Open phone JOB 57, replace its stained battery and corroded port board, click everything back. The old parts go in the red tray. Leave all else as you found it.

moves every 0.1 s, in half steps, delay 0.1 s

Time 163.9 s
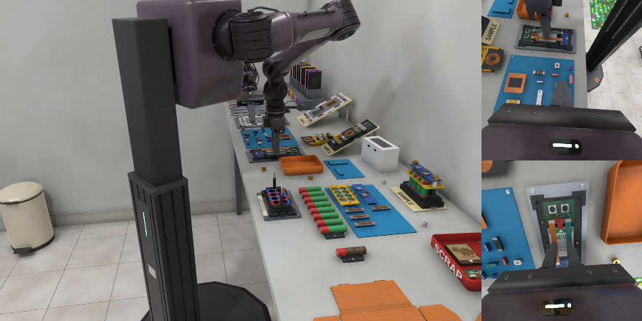C523 R529627581500600500511500401019e569515535 L510614626507573432401500490000e444513653

hold
R500504497
R500508497
R500510497
R500514497
R500516497
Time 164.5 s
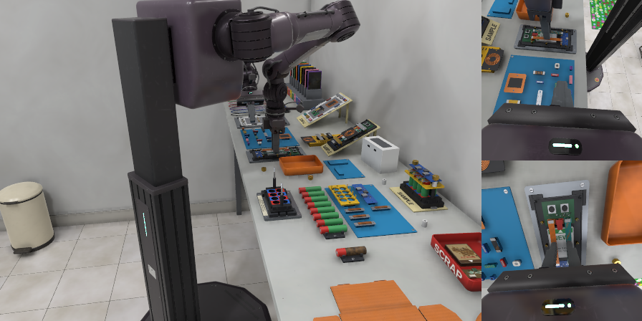C523 R529628581500600500511500401019e569516536 L510614626507573432401500490000e445513653

R500516497
hold
hold
R500510497
R500502497
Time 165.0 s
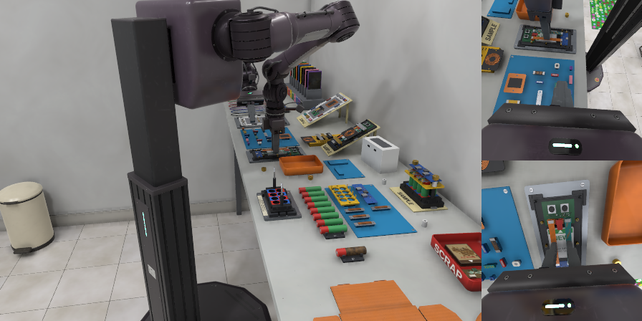C523 R529628581500600500511500401019e569516536 L510614626507573432401500490000e445513653

R500496497e500492500
R500490497
R498488496
hold
hold
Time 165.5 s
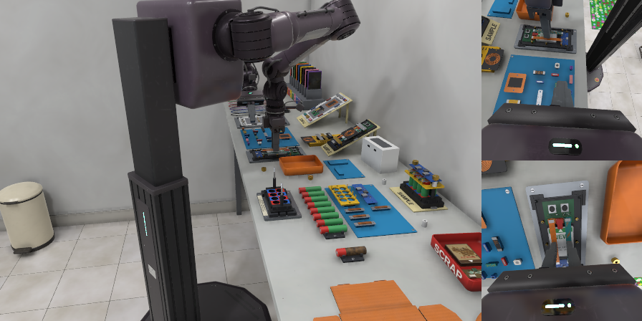C523 R529627581500600500511500401019e569514536 L510614626507573432401500490000e445513653

R501500498
R501500498500500500540
R500496497500500500540
R500492497500500500540
R500488497500500500540
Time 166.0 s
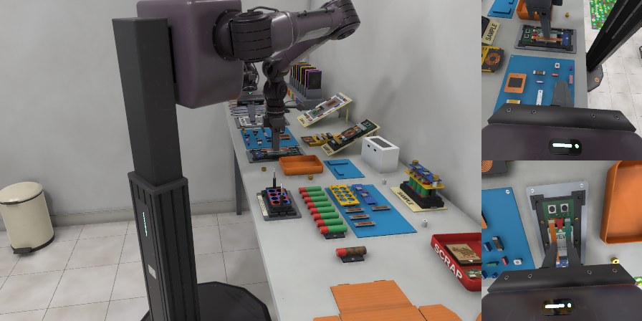C523 R529626581500600500511500401019e569514535 L510614626507573432401500490000e445513653

R500486497500500500540
R504484501500500500540
R510486503500500500539
R524490511
R540494520
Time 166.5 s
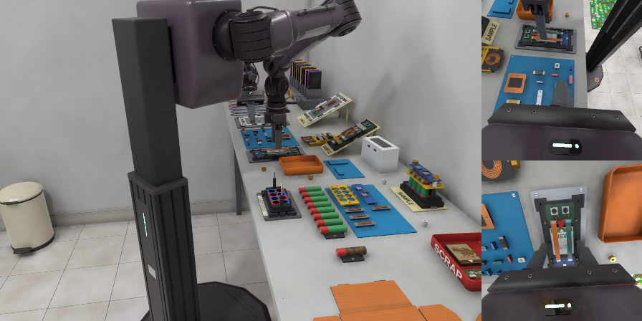C523 R532623583500600499511499401061e569512534 L510614626507573432401500490000e445513653

R560496531
R574498539e500498500
R586500546e496496505
R592500551e491500511
R595498553e488508519
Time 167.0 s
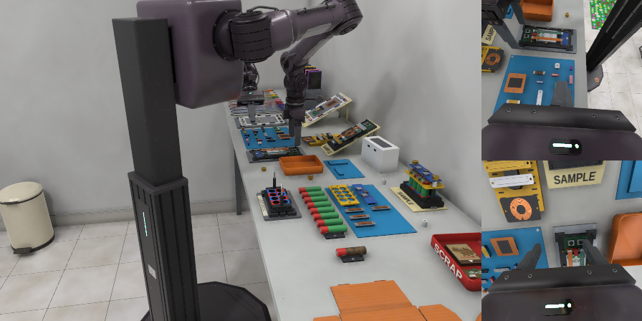C523 R552623594500600499511499401083e569511535 L510614626507573432401500490000e444513653

R597498552e482512527
R594498552e481528531
R591498549e478544536
R581500542e470550540
R566502533e461548541
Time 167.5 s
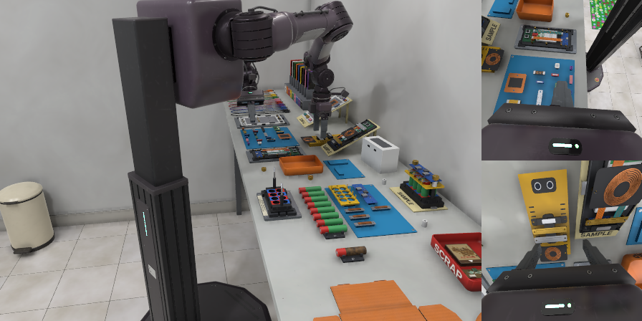C523 R578623609499600499511499401083e563519543 L510614626507573432401500490000e444513653

R547504524e459544537
R531510516e460544532
R515516504e467538523
R506514499
R501514496
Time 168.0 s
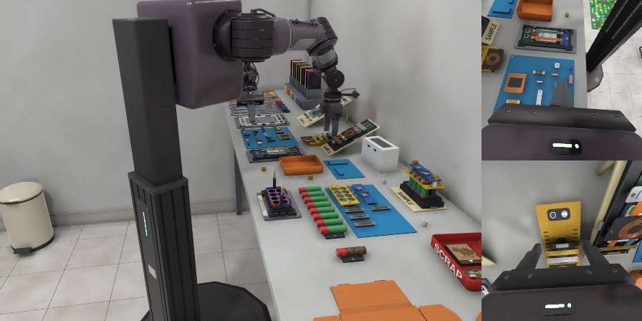C523 R586626613500600499511499401083e556527549 L510614626507573432401500490000e444513653

R498512493
R498506493
hold
hold
hold
hold
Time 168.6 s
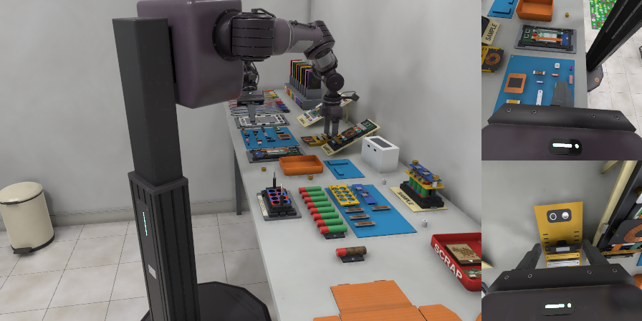C523 R586628613500600499511499401083e555529550 L510614626507573432401500490000e444513653

hold
R497496490
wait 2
R496498492
hold
R498498493502500501460
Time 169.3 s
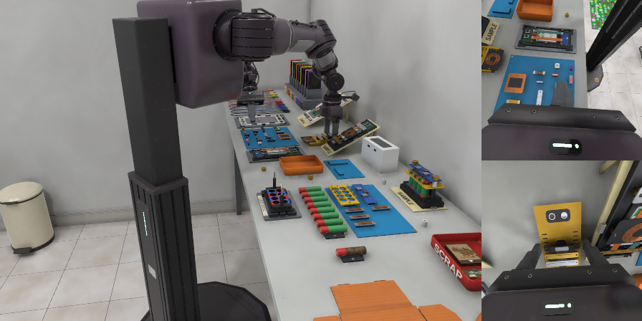C523 R585628613500600499511499401083e556528549 L510614626507573432401500490000e444513653

R498498493502500501460
R499498494501500498460
hold
R496498495500500500500
R498498493500500500460
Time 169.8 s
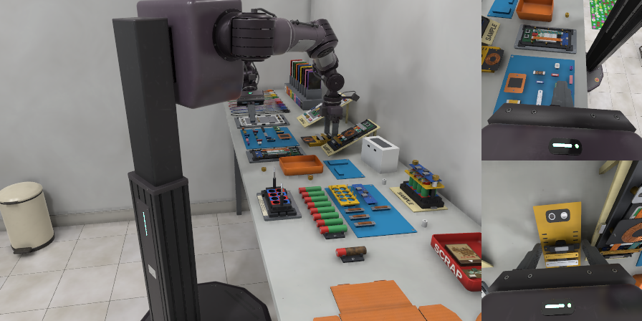C523 R586628613500600500511500401071e557528548 L510614626507573432401500490000e444513653

R498498493500500500490
R498496493500500500490
R498492493500500500490
R498484493
R498476493
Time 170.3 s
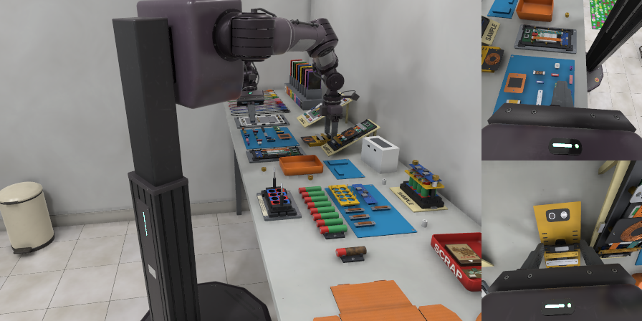C523 R585626613500600500511500401071e558527548 L510614626507573432401500490000e444513653

R493472492
R486470489
R472476481
R455482473
R436490466
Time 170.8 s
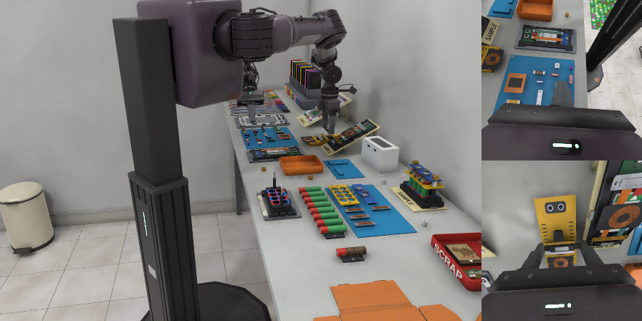C523 R580620610501600500511500401071e564520542 L510614626507573432401500490000e444513653

R420494459
R407498454
R401498452
R398500449499500502500
R398500449e507500490
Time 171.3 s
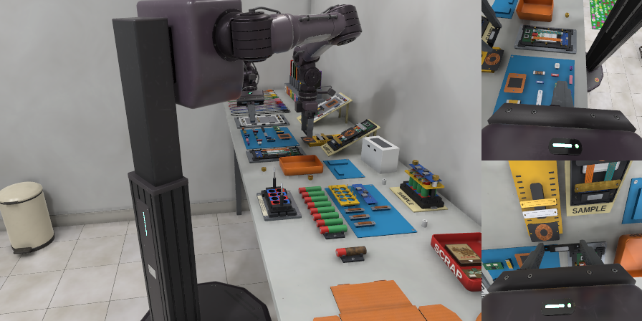C523 R555619598500600500511500401071e571518533 L510614626507573432401500490000e444513653

R399498450e501500498
R401498449e498504503
R401500449
R403500453
R412500457
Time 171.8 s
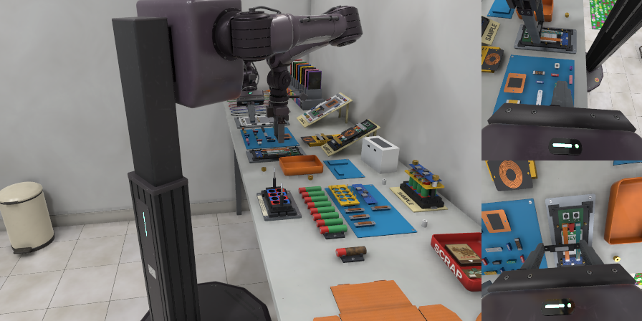C523 R527619585500600500511500401071e570520534 L510614626507573432401500490000e445513653

R425502463
R444510472
R461520478
R478526486
R492526494
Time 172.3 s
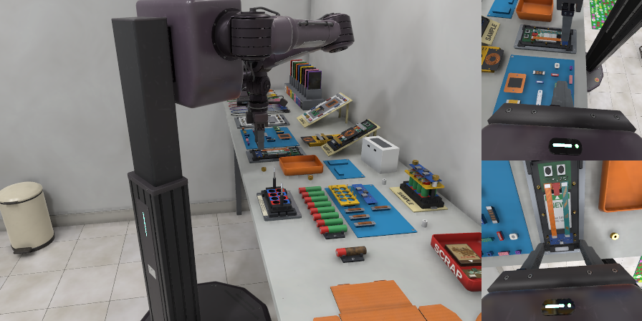C523 R513623579500600500511500401071e567525538 L510614626507573432401500490000e445513653

R498522496
R500518497
R500510497
hold
hold
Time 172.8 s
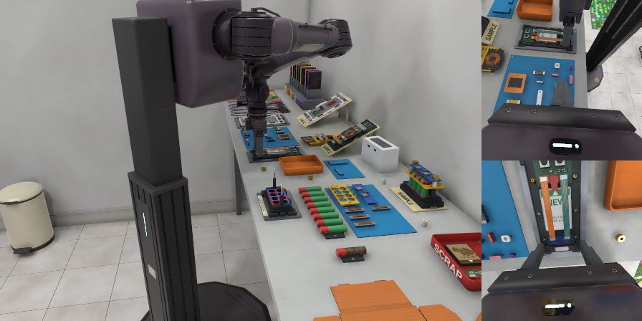C523 R513627579500600500511500401071e566527539 L510614626507573432401500490000e445513653

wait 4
R502500501
hold
R500500500
hold
hold
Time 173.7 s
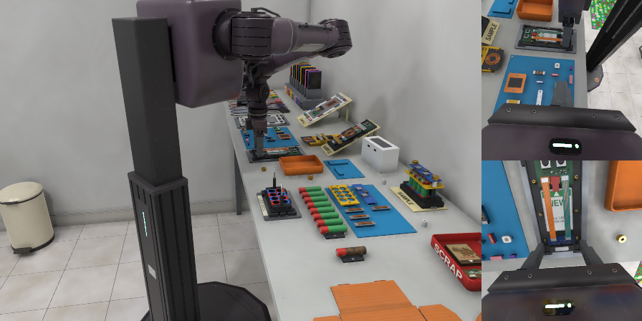C523 R513628579500600500511500401071e566527539 L510614626507573432401500490000e445513653

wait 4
R500500497
R500502497
R500504497
R500504497
R500504497
R500504497
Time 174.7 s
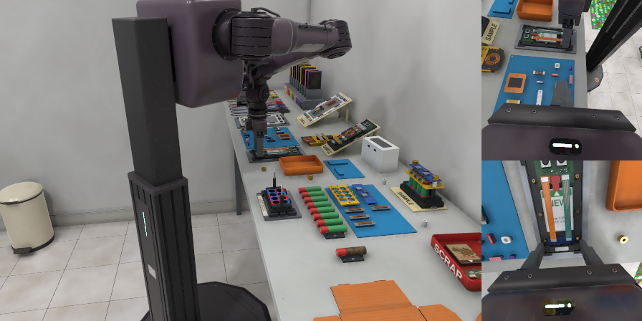C523 R513629579500600500511500401071e566528539 L510614626507573432401500490000e445513653

R500504497
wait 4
R500500497500500500512
hold
hold
hold
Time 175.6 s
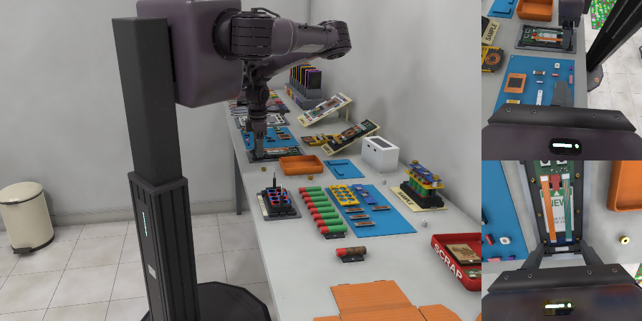C523 R513629579500600500511500401076e566528539 L510614626507573432401500490000e445513653

hold
hold
R500496497
R500492497e502490501
R500486497
R501480498
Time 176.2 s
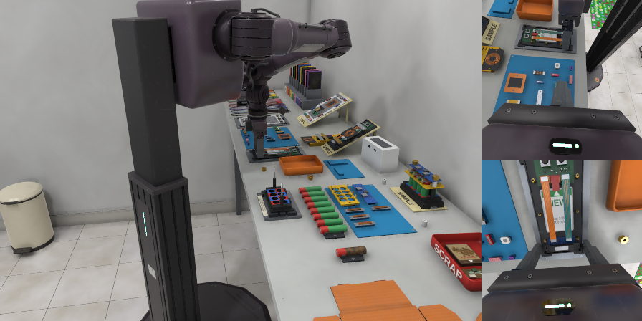C523 R513628579500600500511500401083e566527539 L510614626507573432401500490000e445513653

R508476503
R517476511
R532478524
R548486537
R563492546
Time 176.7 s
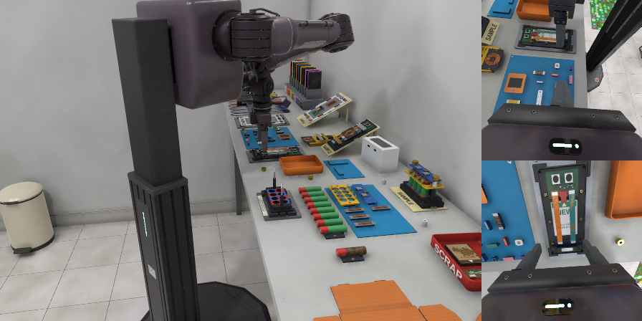C523 R520623585500600500511500401083e567523538 L510614626507573432401500490000e445513653

R577496554
R587498557e499488504
R593500556e494490508
R595498553e493494512
R596498549e489500514
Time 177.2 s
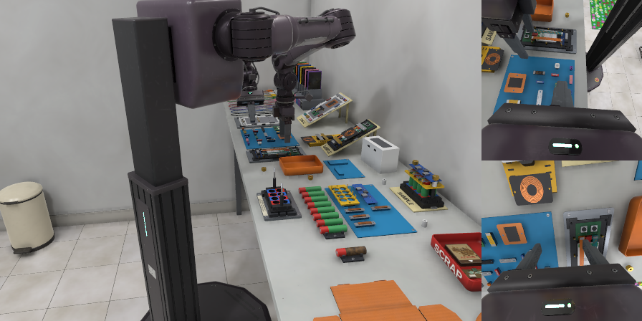C523 R544622601500600499511499401083e567520538 L510614626507573432401500490000e445513653

R599498546e485504519
R601498540e480506523
R600498531e478510526
R590498524e472512526
R573502516
